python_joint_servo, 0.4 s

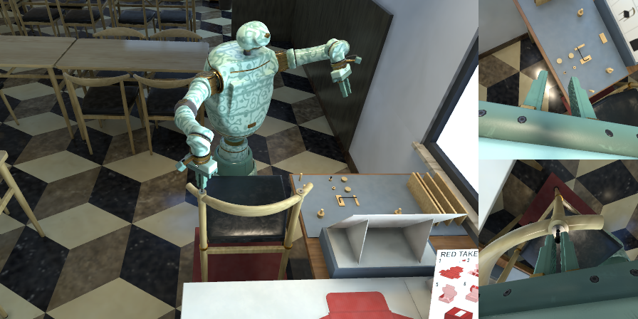R joints 106 53 -81 39 129 -132 -74, 535 -576 1105, 0 0 -100, -95 -30 0, 9. L joints 121 48 -83 108 127 -124 -63, 518 246 1225, 49 13 -86, 27 -96 1, 32. Torso joints 329. Base. Camera 1290 -1044 1976, -58 49 -65, 62 79 5
right.servo_j([1.857, 0.933, -1.407, 0.686, 2.244, -2.302, -1.296])
right.gripper.move(0.009)
left.servo_j([2.117, 0.830, -1.452, 1.878, 2.215, -2.172, -1.108])
left.gripper.move(0.032)
torso.move(0.329)
base.move(0.000, 0.000, 0.000)

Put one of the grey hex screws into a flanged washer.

right.servo_j([1.846, 0.910, -1.419, 0.667, 2.225, -2.310, -1.293])
right.gripper.move(0.000)
